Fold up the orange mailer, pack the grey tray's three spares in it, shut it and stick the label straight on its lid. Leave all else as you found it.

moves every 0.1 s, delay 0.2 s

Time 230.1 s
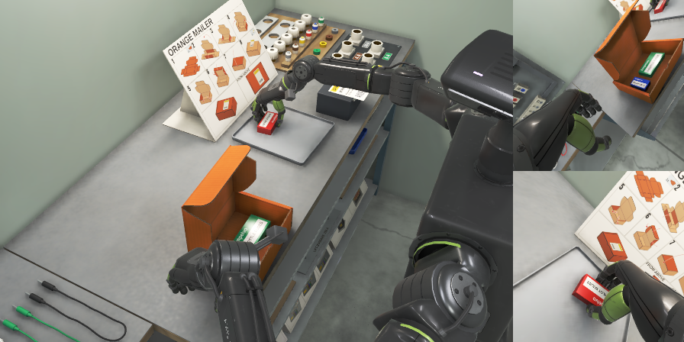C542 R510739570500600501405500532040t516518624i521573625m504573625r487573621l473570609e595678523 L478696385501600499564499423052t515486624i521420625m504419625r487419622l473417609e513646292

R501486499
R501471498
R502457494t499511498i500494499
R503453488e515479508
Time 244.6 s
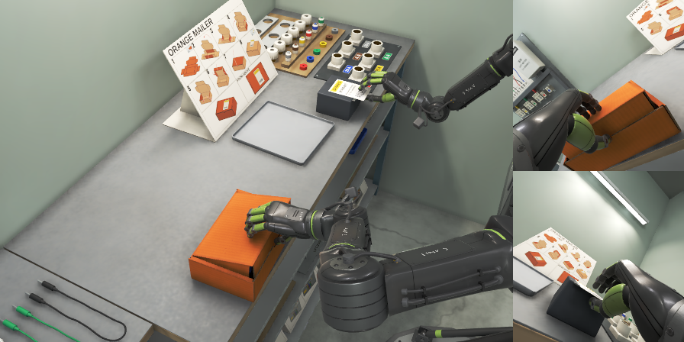C542 R583724588422547542459412522014t515532624i521562625m504561625r487563621l473563609e677667553 L506722442463591517584540463050t515483625i521419626m504417626r487421622l473424610e535653356

Rt500504500i500495500m500495500r500496500l500495500 L504505496492500483500t500508500i500492499m500494499r501494500l500492500
Rt500504500i500495500m500495500r500496500l500495500 L504507496492500482500i500496500m500496500e500485508
Rt500504500i500495500m500495500r500495500l500495500e501501500 L503506497494500486500i500499500m500498500
Rt500504500i500495500m500496500r500495500l500496500 Li500503500r500499500l500497500
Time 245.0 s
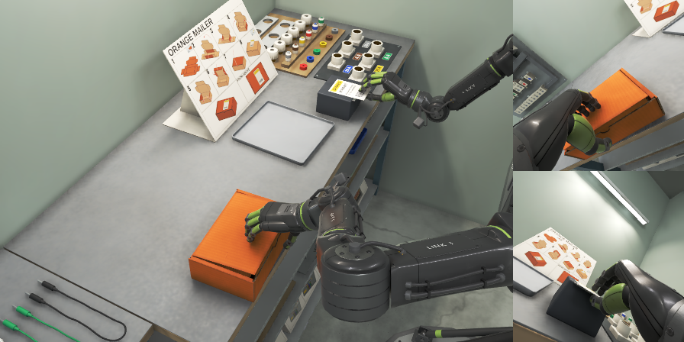C542 R583724588422547542459412522004t515536624i521557625m504555626r487558621l473558609e677667553 L509724441485599507590517460065t514491625i521411625m504409625r487414622l473414610e535649357

Rt500503499i500499499m500498499r500493500l500495500 L501500499499500498500m500502500
Rt501509497i499496498m500497498 Lm500505500
Rt501515494i499494497m500496497 Lm500506500
R500494499t502517493i499493497m501495497r501497499 L498494495500502500500t501499500i500501500r500501500l500501500
